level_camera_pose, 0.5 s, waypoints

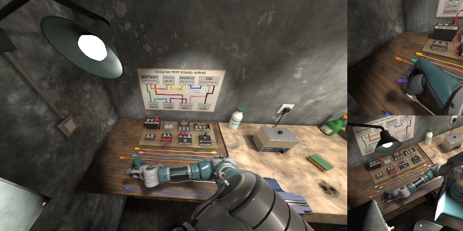R -257 695 295, -65 75 -11, -17 0 99, 0, tips 14 36 124, 16 56 125, 7 44 66, -10 41 58, -21 40 53. Base. Camera 717, 0 66 75, 100 0 0
R436674324435575489483500599000t500500500i500500500m500500500r500500500l500500500 B500500500

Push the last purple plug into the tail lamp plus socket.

R442658331460591494483499599000t506532485i507470484m500501497r500501498l500501499
